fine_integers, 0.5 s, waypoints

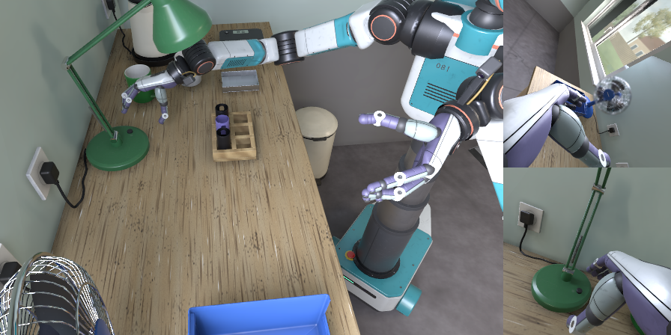R 506 -645 78, 47 -3 -88, 57 -75 33, 86, tips 15 -3 122, 21 97 121, 4 99 123, -12 98 120, -28 97 101. L 531 -15 341, 57 -82 -6, -75 -55 36, 93, tips 15 10 122, 21 -103 119, 4 -105 123, -13 -106 119, -28 -102 98. Camera 939 93 725, -53 -43 -73, -63 78 0
50605,-64477,7822,26897,9947,6640,8601,1453,-311,12172,2099,9718,12072,362,9861,12304,-1223,9810,11990,-2813,9676,10102,53137,-1500,34071,17456,-5314,13481,9310,1497,970,12203,2127,-10340,11906,398,-10491,12290,-1257,-10561,11937,-2837,-10150,9842

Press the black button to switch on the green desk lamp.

51111,-65065,7550,26800,9880,6671,8621,1458,-332,12167,2169,9876,12054,367,9937,12299,-1221,9876,11985,-2846,9630,10150,53212,-1491,34057,17446,-5321,13481,9310,1496,969,12203,2127,-10339,11906,398,-10491,12290,-1257,-10562,11937,-2837,-10150,9843
